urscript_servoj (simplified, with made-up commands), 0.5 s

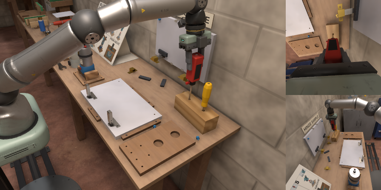R joints 32 53 34 40 -37 90 -96, 671 -279 234, 1 -18 -98, 100 -9 2, 42. Torso joints 451. Camera 90 -778 624, 46 67 -58, 83 -56 1
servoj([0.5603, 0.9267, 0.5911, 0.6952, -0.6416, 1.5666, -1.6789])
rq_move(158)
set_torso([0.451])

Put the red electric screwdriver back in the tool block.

servoj([0.5991, 0.9458, 0.6267, 0.8045, -0.6673, 1.4857, -1.6302])
rq_move(181)
set_torso([0.450])
